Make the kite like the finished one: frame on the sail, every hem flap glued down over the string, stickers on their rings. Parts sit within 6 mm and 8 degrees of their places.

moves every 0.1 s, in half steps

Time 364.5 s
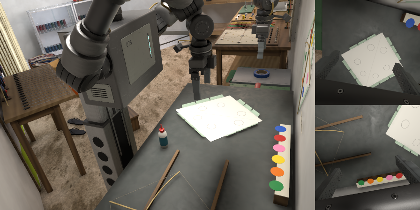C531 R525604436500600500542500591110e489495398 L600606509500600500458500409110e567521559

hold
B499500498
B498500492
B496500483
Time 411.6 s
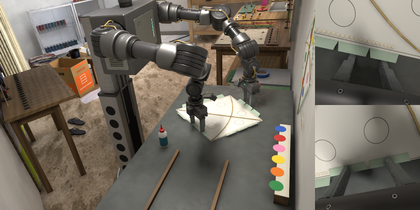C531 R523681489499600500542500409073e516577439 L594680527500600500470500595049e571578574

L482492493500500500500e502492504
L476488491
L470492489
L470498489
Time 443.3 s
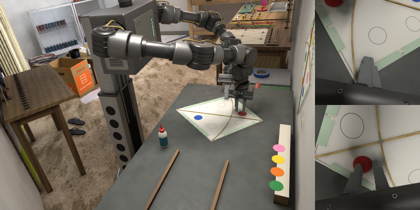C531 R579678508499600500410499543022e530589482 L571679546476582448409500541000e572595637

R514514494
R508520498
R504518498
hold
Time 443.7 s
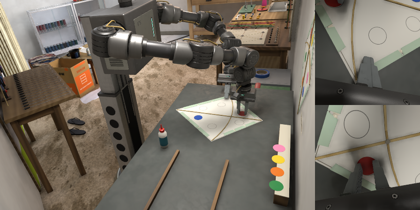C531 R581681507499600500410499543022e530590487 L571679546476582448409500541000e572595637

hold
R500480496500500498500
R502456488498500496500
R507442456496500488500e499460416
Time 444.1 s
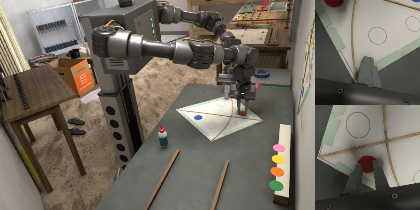C531 R581677506500600500410500543022e530588482 L571679546476582448409500541000e572595637

R507444422491500480500e488456386
R506454388487500472500e476464367
R508464374485498468500e462472367
R512468368483498463500
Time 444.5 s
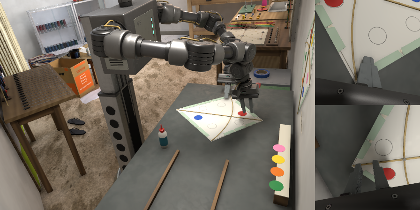C531 R582668490515599493411517542022e525581457 L571679546476582448409500541000e572595637

R512470368481498459500
R512474368478500453500
R512476366478500449500
R512480368476500445500
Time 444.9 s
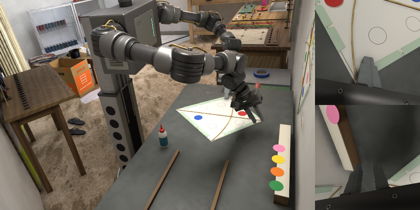C531 R585662462545587479421549536022e511579433 L571679546476582448409500541000e572595637

R510482376476500445500
R507486398478500453500
R504490426483500465500
R503494460489500480500
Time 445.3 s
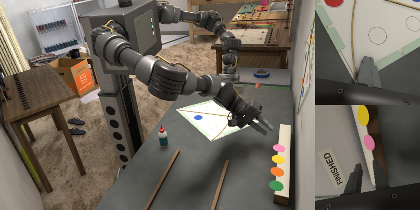C531 R586658437572561467445580525022e495582418 L571679546476582448409500541000e572595637

hold
hold
hold
hold
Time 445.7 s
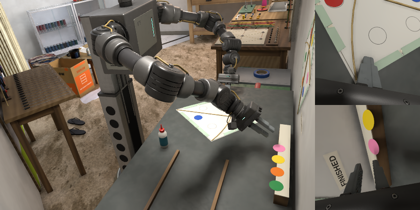C531 R586658436574558466448582524022e494583417 L571679546476582448409500541000e572595637

hold
hold
R502500502
hold
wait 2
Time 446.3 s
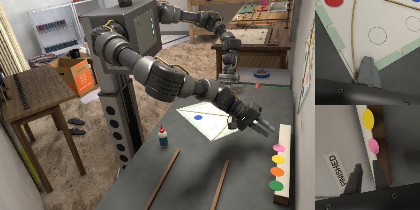C531 R586657436574558466448582524022e494583417 L571679546476582448409500541000e572595637

R500518492496500492500
R499536484493500482500
R497548478489500476500e498542510
R499548474489500474500e499558516
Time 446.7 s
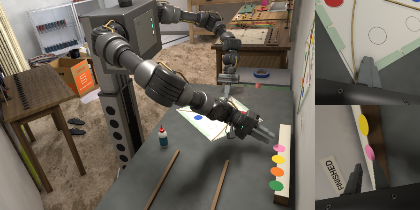C531 R586663433579549463456587520022e494587418 L571679546476582448409500541000e572595637

R503540476489498478500e497560518
R513526482493498484500e495552516
R522512485e498536512
R522508487500500498478e500524508
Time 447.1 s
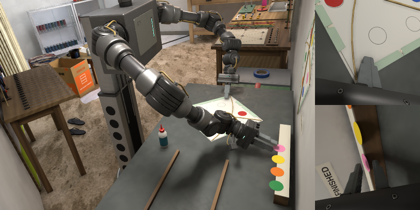C531 R589669429584537462466593516022e493597421 L571679546476582448409500541000e572595637

R516504491e500510504
hold
hold
hold
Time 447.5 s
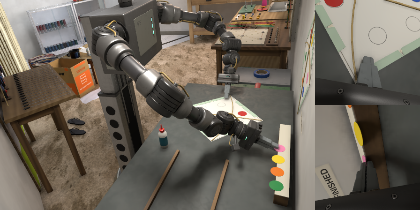C531 R590670428584538462466593516001e493599422 L571679546476582448409500541000e572595637

hold
R502492500
R502482500
R504474500
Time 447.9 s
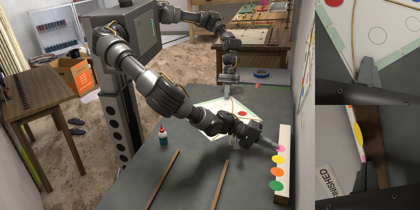C531 R590670428584539462464592516001e493598421 L571679546476582448409499541000e572595637

R506466500
R506458498
R508450498
R498468502
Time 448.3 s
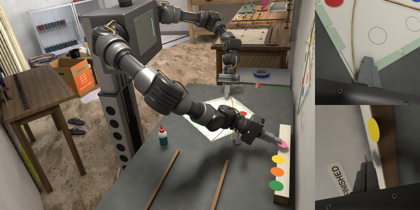C531 R592662428584538462466593517000e492595419 L571679546476582448409500541000e572595637

R496488504498500502500
R482488509505500516500
R465484525513500530500
R455484541517500537500e479474477
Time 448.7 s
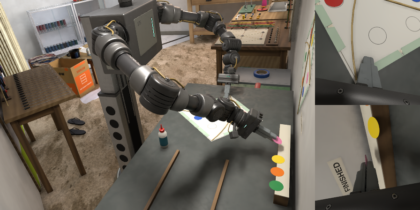C531 R588660430580547463457588520000e489591416 L571679546476582448409499541000e572595637

R456494553519498541500e504478496
R456502559520498545500e530472513
R446506574524500553500e559458532
R433506594528502561500e578448547
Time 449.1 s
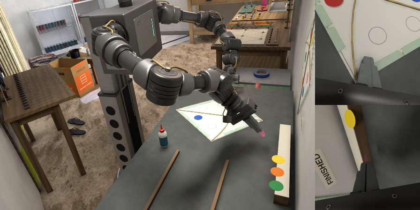C531 R577659445558577475429563532000e494585417 L571679546476582448409500541000e572595637

R421510605524502557500e574458552
R420512609518502545500e566462552
R420518609511502530500e562460556
R423522605e560458562
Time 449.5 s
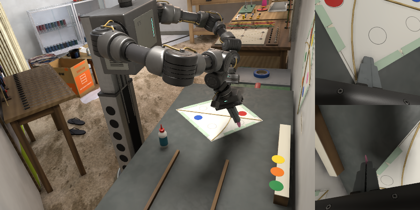C531 R562661467536592484417539539000e507577427 L571679546476582448409500541000e572595637

R423528603e560468568
R429530596500502504500e561482576
R448538570e544506565
R471546539e523526541
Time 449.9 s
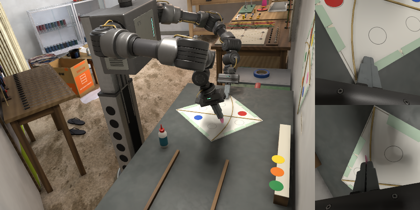C531 R549668484534593484416538539000e518573441 L571679546476582447409500541000e572595637

R488540514e507530518
R496520502
hold
hold
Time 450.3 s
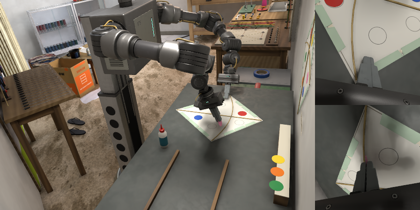C531 R548672485534593484416538540000e519577443 L571679546476582448409500541000e572595637

hold
hold
R500508500
R494514500500498500500
R484516505
